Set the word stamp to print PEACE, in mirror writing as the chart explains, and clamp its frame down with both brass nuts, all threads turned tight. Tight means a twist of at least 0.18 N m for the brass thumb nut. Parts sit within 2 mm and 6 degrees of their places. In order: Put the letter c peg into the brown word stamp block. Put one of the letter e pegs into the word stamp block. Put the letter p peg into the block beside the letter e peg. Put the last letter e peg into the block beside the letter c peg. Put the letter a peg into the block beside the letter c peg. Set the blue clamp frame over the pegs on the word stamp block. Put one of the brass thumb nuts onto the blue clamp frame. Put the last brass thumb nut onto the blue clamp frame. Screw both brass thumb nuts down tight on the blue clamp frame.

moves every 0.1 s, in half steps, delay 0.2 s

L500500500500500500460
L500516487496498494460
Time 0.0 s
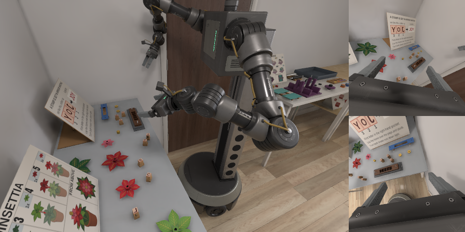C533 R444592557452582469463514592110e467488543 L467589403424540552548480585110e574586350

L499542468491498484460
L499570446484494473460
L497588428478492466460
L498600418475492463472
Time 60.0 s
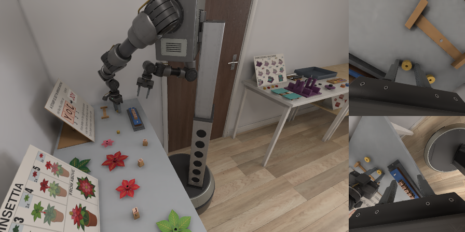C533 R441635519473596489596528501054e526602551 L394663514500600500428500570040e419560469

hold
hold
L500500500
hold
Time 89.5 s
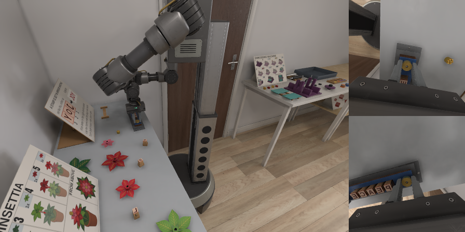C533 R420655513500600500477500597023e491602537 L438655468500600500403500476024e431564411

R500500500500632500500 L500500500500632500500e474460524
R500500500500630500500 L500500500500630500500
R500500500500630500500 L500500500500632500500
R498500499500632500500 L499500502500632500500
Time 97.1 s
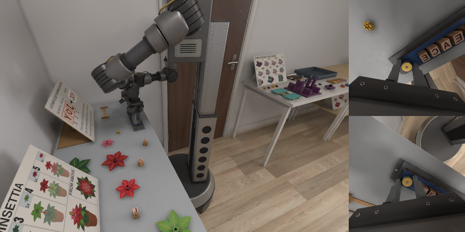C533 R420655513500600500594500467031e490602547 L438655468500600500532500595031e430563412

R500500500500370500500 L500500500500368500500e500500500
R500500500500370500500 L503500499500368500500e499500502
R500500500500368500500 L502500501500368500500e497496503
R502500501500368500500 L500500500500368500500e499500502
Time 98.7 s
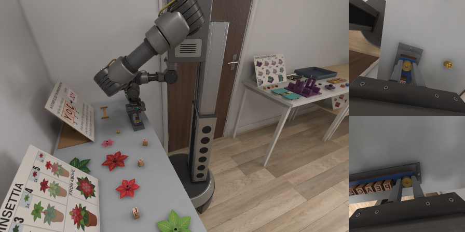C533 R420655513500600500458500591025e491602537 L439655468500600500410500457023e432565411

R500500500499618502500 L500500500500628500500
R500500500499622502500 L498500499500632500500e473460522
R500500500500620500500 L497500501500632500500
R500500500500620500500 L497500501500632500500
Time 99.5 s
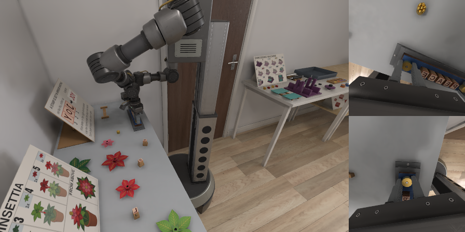C533 R420655513500600500584500554025e492602543 L438655468500600500455500589023e424553418

R498500499500620500500 L499500502500630500500e500502500
R498500499500620500500 L499500502500630500500e499496504
R498500499500622500500 L501500503500634500500e499498502
R498500499500620500500 L501500503500632500500e503504499
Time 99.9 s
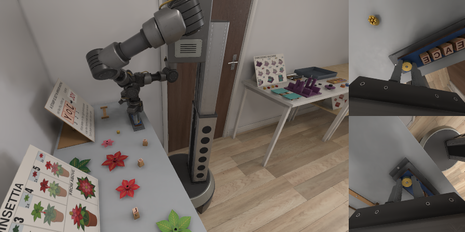C533 R421655513500600500597500474025e490602547 L438655468500600500541500591023e423551420

R496500499500622500500 L501500503500632500500e501504498
R496500500500622500500 L501500503500626500500e499498502
R496500500499622502500 L501500503500602500500e499496504
R499500502500618500500 L501500503500572500510e501504496
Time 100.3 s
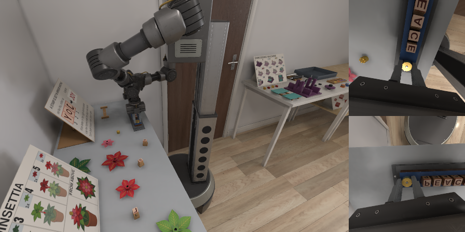C533 R421655513500600500546500411025e487602549 L439655468500600500597500525023e423551420

R501500503500594500500 L500500500500540500508
R500500500500566500500 L502500501500510500500
R500500500500536500500 L500500500500458500500
L500500500500410500500
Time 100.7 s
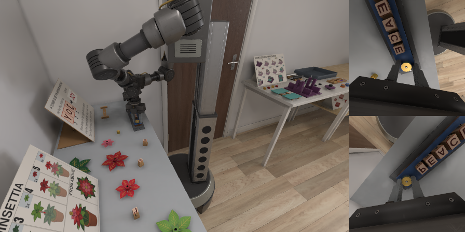C533 R420655513500600500477500403023e483602551 L439655469500600500598500482031e423551420

L498500499500382500500
L499500497500380500500
L500500500500404500500
L501500498500434500484
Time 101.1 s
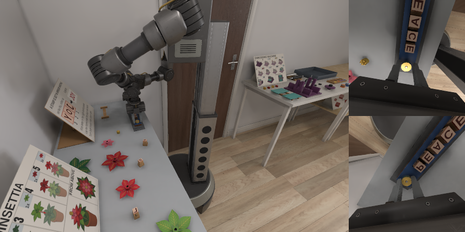C533 R420655513500600500468500405023e482602551 L438655469500600500592500540031e425555417

L500500500500466500500
hold
hold
hold
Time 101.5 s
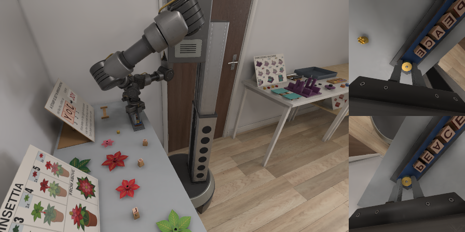C533 R420655513500600500468500405023e482602551 L438655468500600500568500573024e428560414

hold
L499500502500538500500
L499500502500576500500
L502500501500598500500
L504500501500598500500
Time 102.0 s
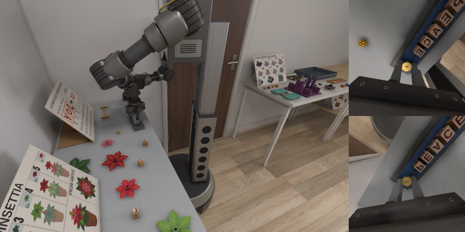C533 R420655513500600500468500405023e482602551 L438655468500600500579500562024e427559415

L504500501500582500500
L502500501501560498500
L502500501501532498500
hold
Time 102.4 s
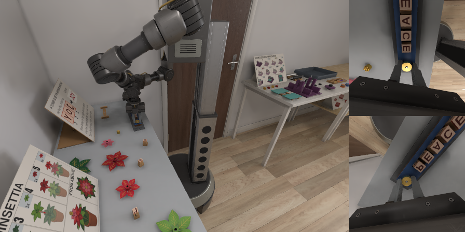C533 R420655513500600500468500405023e482602551 L438655469500600499600500509025e424554418

hold
hold
R498500499500502500510 L503500499500502500510
R498500499500502500508 L503500499500502500506
hold
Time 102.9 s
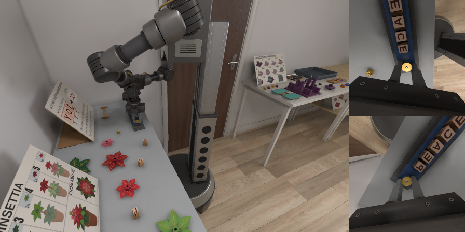C533 R420655513500600500468500405023e482602551 L438655469500600500600500500025e424553419

hold
R500486500499500502500 L498482499501500503500
R500462500498500506500 L497450501505500504500
R496446500491500518500 L500412504510500512500
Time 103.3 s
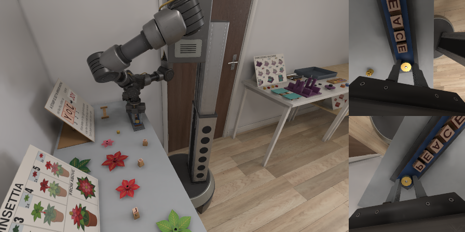C533 R420655513500600500467500406031e482602551 L439655468500600500600500499031e424553419

R490446498486500533500 L506388507519500524500
R486438497483500541500 L512384509523500530500
R478414501485500535500 L517402506522500527500
R473406505492500522500 L516438508516500519500
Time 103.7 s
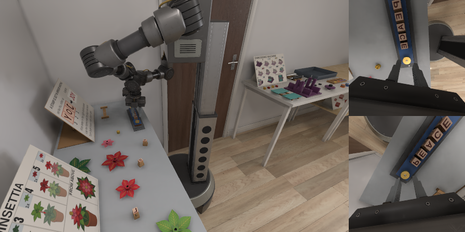C533 R419647513489599495468492406031e484601557 L439641469492599507600508499031e420546415

R469418510499500508500 L509476505511500511500
R471448510 L502498505504498506500
R478478507 L500504500
R490496503500500500500
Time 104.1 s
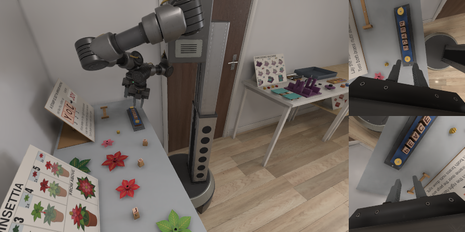C533 R414630514472595489470480407031e479599569 L442627470478596519597522501031e418540414

hold
hold
hold
hold
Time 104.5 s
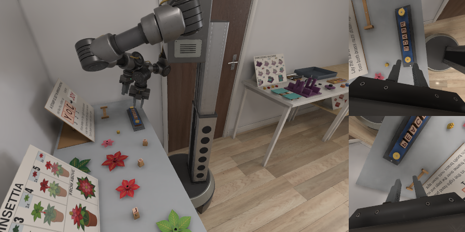C533 R411627515472595489470481407031e476598569 L442627470476595519597524502031e418541415

hold
hold
R503500499
R503500499
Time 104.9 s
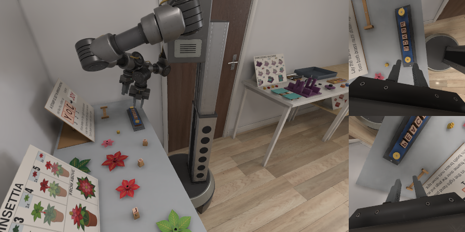C533 R411627515472595489470481407031e476598569 L442628470477595519597523502031e418541415

hold
hold
hold
R501500498
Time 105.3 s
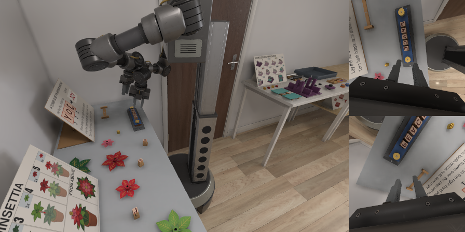C533 R412627515472595489470481407031e476598569 L442627470476595519597524502031e418541415

hold
hold
hold
hold
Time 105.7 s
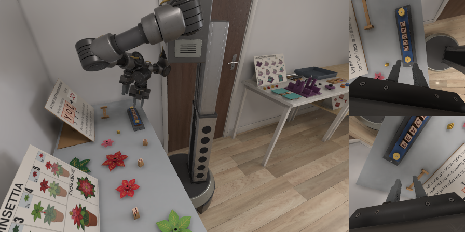C533 R412627514472595489470481407031e476598569 L442627470477595519597524502031e418541415

hold
hold
hold
hold
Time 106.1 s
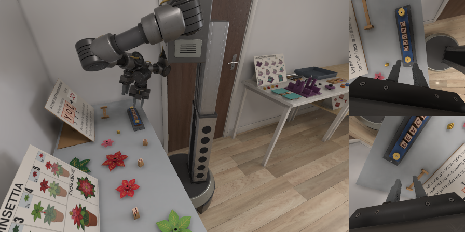C533 R412627514472595489470481407031e476598569 L442628470477595519597524502031e418541415

hold
hold
hold
hold
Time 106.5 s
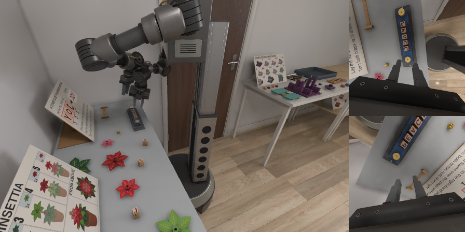C533 R412627514472595489470481407031e476598569 L442628470477595519597524502031e418541415

done
